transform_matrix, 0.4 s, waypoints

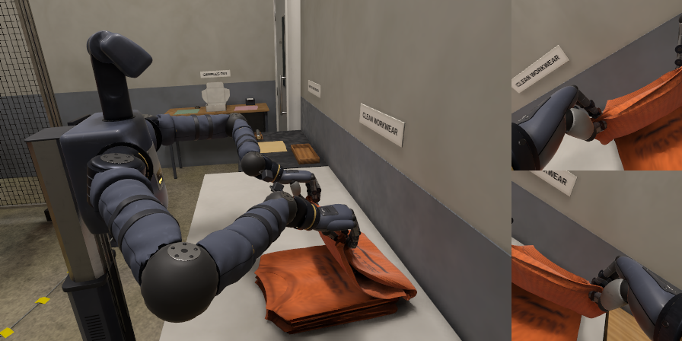R 568 -246 1054, 42 16 -89, 91 -2 42, 0, tips 15 34 124, 22 50 126, 2 48 126, -12 47 122, -28 49 109. L 566 -45 1050, 40 -18 -90, -91 3 -42, 3, tips 18 -31 124, 21 -49 125, 7 -49 126, -13 -47 122, -28 -49 109. Base. Camera 241 -870 1499, 17 92 -36, 98 -20 -5
right matrix: -0.054 0.908 0.417 0.568 0.987 -0.016 0.162 -0.246 0.154 0.420 -0.895 1.054; gripper: 0.000; thumb: 0.015 0.034 0.124; index: 0.022 0.050 0.126; middle: 0.002 0.048 0.126; ring: -0.012 0.047 0.122; little: -0.028 0.049 0.109
left matrix: -0.099 -0.909 0.404 0.566 -0.984 0.028 -0.176 -0.045 0.149 -0.415 -0.897 1.050; gripper: 0.003; thumb: 0.018 -0.031 0.124; index: 0.021 -0.049 0.125; middle: 0.007 -0.049 0.126; ring: -0.013 -0.047 0.122; little: -0.028 -0.049 0.109
base: 0.000 0.000 0.000

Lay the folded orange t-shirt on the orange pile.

right matrix: -0.054 0.908 0.415 0.555 0.987 -0.016 0.162 -0.243 0.154 0.419 -0.895 1.043; thumb: 0.018 0.062 0.112; index: 0.019 0.031 0.116; middle: 0.005 0.038 0.121
left matrix: -0.099 -0.909 0.405 0.554 -0.984 0.029 -0.175 -0.045 0.148 -0.415 -0.898 1.039; gripper: 0.000; thumb: 0.018 -0.062 0.112; index: 0.019 -0.031 0.117; middle: 0.005 -0.041 0.121; little: -0.027 -0.049 0.109
